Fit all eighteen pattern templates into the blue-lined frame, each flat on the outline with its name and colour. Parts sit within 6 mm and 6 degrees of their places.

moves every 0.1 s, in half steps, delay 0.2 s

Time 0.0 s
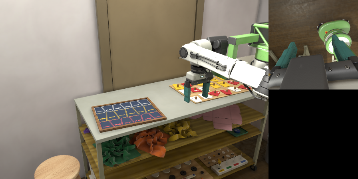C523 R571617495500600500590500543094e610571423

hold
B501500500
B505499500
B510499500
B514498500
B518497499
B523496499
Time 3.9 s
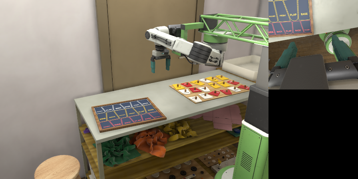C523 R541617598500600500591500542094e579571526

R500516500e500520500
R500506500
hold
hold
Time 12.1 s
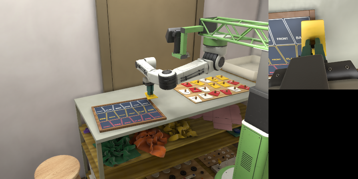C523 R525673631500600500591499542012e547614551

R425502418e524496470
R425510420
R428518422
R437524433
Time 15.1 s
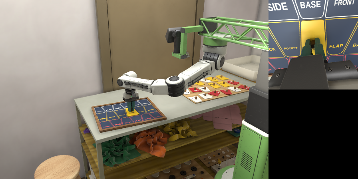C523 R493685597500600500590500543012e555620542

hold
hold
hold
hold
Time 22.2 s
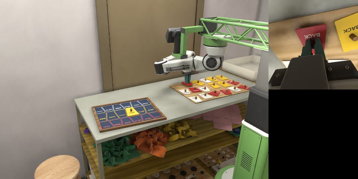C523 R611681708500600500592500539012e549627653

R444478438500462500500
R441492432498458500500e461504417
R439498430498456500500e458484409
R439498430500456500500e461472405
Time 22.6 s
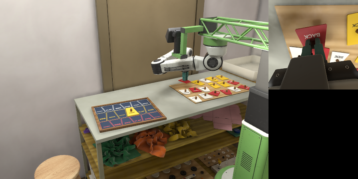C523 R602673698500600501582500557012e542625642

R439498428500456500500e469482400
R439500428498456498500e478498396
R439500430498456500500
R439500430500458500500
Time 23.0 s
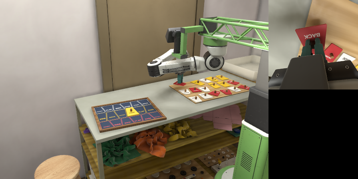C523 R589673683500600501559499580012e534622622

R439500430500458500500
R439498430500456500500
R441498430498456500500e512496395
R439500430498456500500e519496398
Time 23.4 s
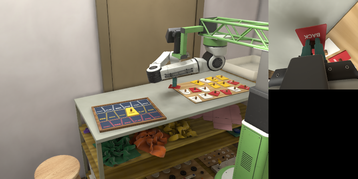C523 R576673668500600501531499595012e533624598

R439500430500456500500e527500397
R439500430500456500500e531500400
R439498430500458500500e537498407
R439500430500458500500e540496415
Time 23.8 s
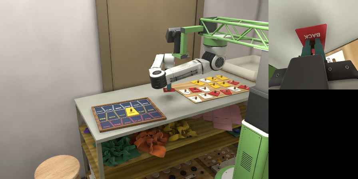C523 R563673653500600500498500600012e537624575

R439500430500456500500
R439500430498456500500
R439498430498456500500
R439498430500456500500
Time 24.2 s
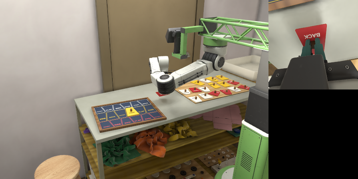C523 R549673638500600501466499594012e545623556

R439500430500456502500e541496449
R439500430500458502500e538492456
R439500430500458500500e535496462
R439500430500456500500e531496467
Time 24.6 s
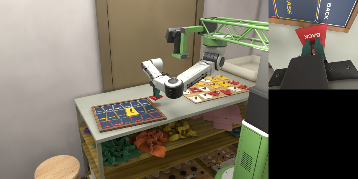C523 R536673623500600500437500578012e555624543

R439498430498456500500
R439498430498456500500
R439500430500456500500
R439500430500456502500
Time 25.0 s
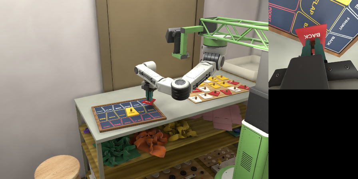C523 R523673608500600500416500554012e561623536

R439498430498458502500e512494488
R439500430498458500500e505490493
R439500430500456500500e501488496
R439504432500456500500
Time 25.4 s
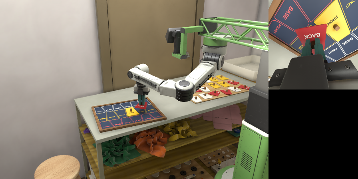C523 R509673593500600500403500524012e565623533

R439508432500456502500
R441516434498458502500
R449522441498464500500
R459524454500472500500
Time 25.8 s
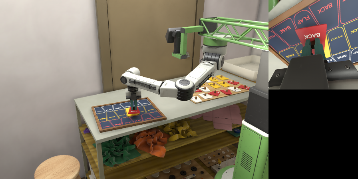C523 R496674579501600501400501492012e565622533

R475520471500482502500e495502505
R488514488498492502500
R495506497
R500502500500500500500
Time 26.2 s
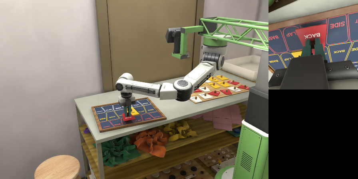C523 R487679568500600501405501470012e563623535

hold
hold
R498510498
R497520496500498500500
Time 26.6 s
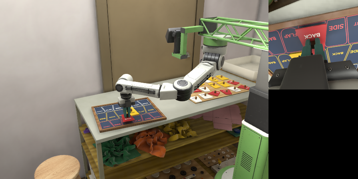C523 R487680568500600500405500469012e563623535

R498522498
R500518498
R500512500
R500508500
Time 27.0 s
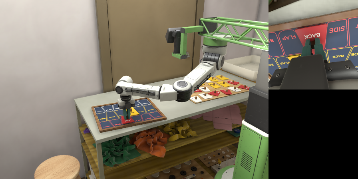C523 R486683567500600500405500468012e563625535

hold
hold
hold
R502500500500500500521
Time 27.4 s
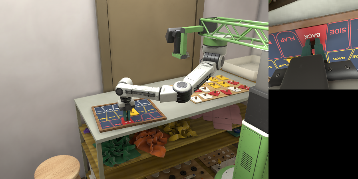C523 R486685567500600500405500468012e563626536

hold
hold
hold
hold
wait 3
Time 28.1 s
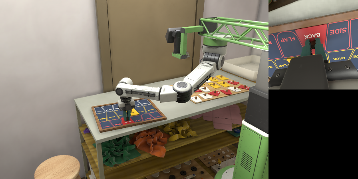C523 R486685567500600500405500468018e563626536

hold
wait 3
R500488500
R500476502500502500500
R503462508500504500500
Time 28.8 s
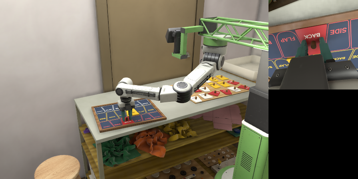C523 R486685567500600500405500468033e563626536

R509456519500508500500
R520456539500518500500e495476497
R532462562500530500500e496480499
R540478579500538500500e494492503
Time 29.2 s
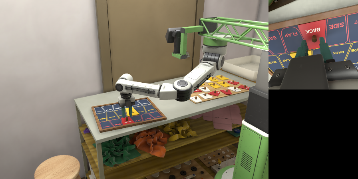C523 R487678569500600500404500471033e562623535

R545490586500542500500e493502507
R549498586500542500500e491506509
R553500585500542498500e488502512
R555500585502542498500
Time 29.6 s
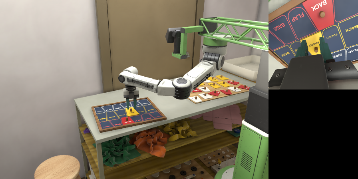C523 R495673585499600500400499497033e561621535

R555498585502542500500
R557500580500544500500
R561500580500544500500e478504526
R562500578500542498500e476500526
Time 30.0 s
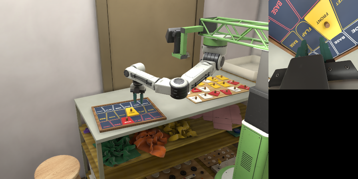C523 R507673603499600500404499528033e558622538

R564500575500542498500e474498528
R566500573500542500500
R570498572502542500500
R571500570502542498500
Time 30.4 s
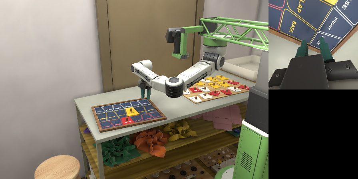C523 R520673620500600500418500558033e553622544

R573500568500542498500e467498548
R575500566500542500500
R577498565500542500500
R578498561500542500500
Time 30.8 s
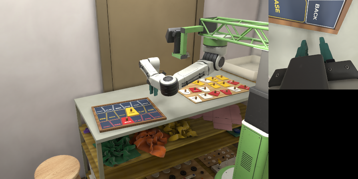C523 R535673635500600500440500580033e547623554

R580500559500542500500e468500568
R581500556502542500500e471500573
R583500554502542498500e474502579
R587500552500542498500
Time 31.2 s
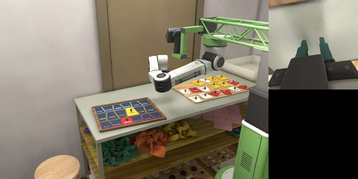C523 R552673648499600500468500595033e540623567

R588498549500542500500
R588500545500542500500
R587500543500542500500
R591500541500544500500e494500610
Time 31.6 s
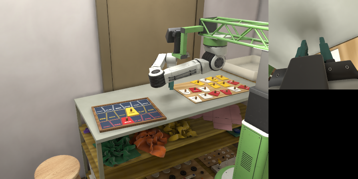C523 R571673659500600500499500600033e534624586

R593498539500544500500e499494613
R592498535500542498500
R594500532500542498500
R596500530500542500500
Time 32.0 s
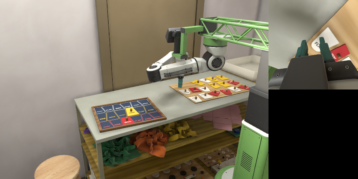C523 R590673668499600500531500595033e533624610

R595500528502542500500
R595500526502542500500e543496613
R597502524500542500500
R596508522500542500500
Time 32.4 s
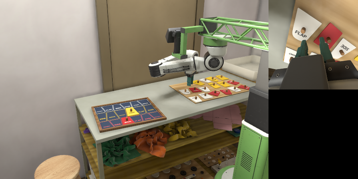C523 R611673675499600500559500581033e539626635

R594514518500540498500
R581516514500534498500
R566516510500528500500
R541514506500518500500e532500536
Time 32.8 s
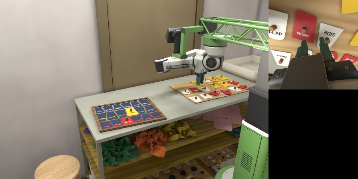C523 R631675679500600500581500559033e552626658

R521510503500510500500
R506504501
hold
R500500500
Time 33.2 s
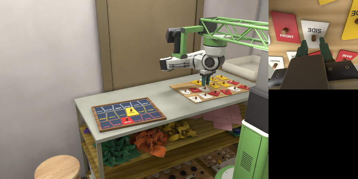C523 R641678681499600500589501546033e560627667

hold
R500500500
R500508500
R500518500
R500528500
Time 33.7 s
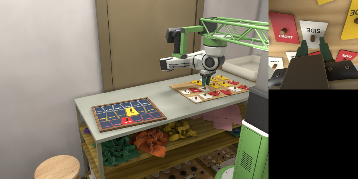C523 R641678681499600500589501546033e561627667

R498530500
R498524500
R500514500
R500506500
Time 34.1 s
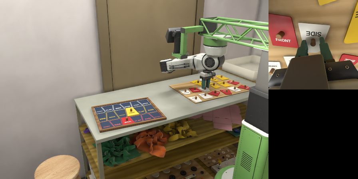C523 R641684681499600500589501546033e560630666

R500502500
hold
hold
R500498500500500500467
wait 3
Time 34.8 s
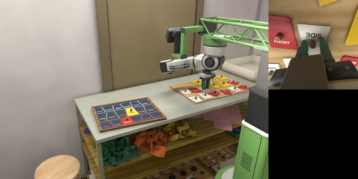C523 R641686681500600500589501546033e560631665

hold
hold
hold
hold
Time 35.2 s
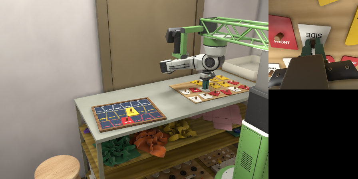C523 R641686681500600500589501546013e560631665

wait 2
R500490500
R500476498
R493462497500496500500
R481454497500490500500
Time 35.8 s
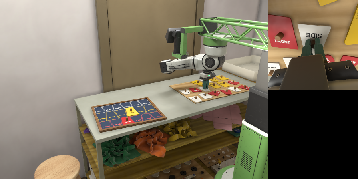C523 R641684681499600500589501546012e560631665

R456454490500478500500e461472469
R433462486500466500500
R416478482500456500500e433486419
R410492479500452500500e429468408
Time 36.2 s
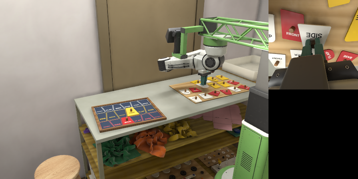C523 R634675680500600500583500556012e556626663

R405498476500452500500e434462399
R405498476500452500500
R407498476500450500500
R407500476500450500500
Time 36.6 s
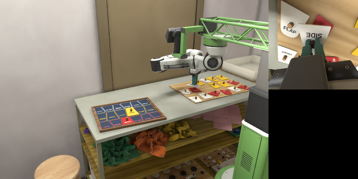C523 R615673675500600500559500581012e542620643

R407500474500452500500e475496387
R409500473500452500500e481492390
R409500473500452502500
R407500472498452502500
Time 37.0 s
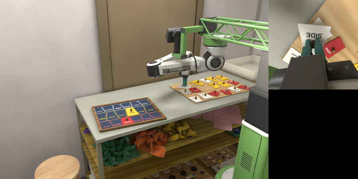C523 R595673670500600500526499597012e533621618

R406498470498450500500
R408498469500450500500
R410498469500452500500e512496417
R410500469500452500500e512490421
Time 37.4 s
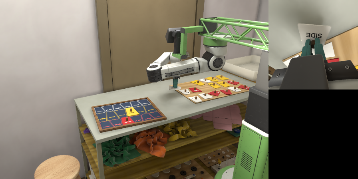C523 R575673664500600500489500599012e532620596

R410500469500452502500
R410500467500452502500
R410498467500452500500
R410500465500452500500e517496449
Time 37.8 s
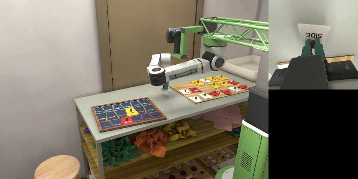C523 R555673657500600500454500589012e535619579

R411500463500450502500
R411498463500450502500
R411498463500452500500
R411500463500452500500e509494478
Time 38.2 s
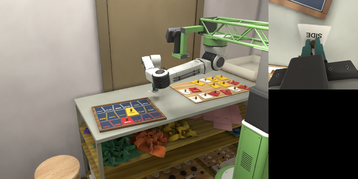C523 R536673649500600500425500567012e539619568

R411500461498452502500
R413498461498452502500
R413498461500452500500
R413500459500452500500e501496496
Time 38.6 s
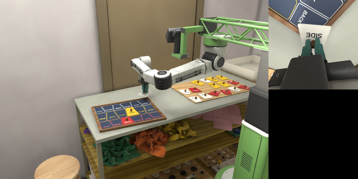C523 R517673641500600500407500536012e541619563

R415500458500452502500e498490500
R415498458500450502500e497494505
R414500456500450502500e495492507
R416504456500452500500
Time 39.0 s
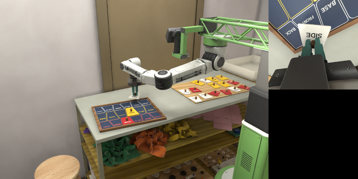C523 R498673632500600500400500500012e541618562

R416510454500452502500
R419516458500454502500
R430522462498460500500
R445524470498468500500
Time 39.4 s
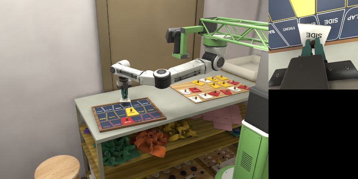C523 R480675623500600501407501464012e540617565

R465518481500480502500
R482512491500490502500
hold
hold
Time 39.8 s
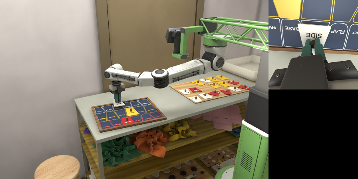C523 R469679617500600500416500446012e538619570

hold
R500500500
R500502500
R500512500
R500520500
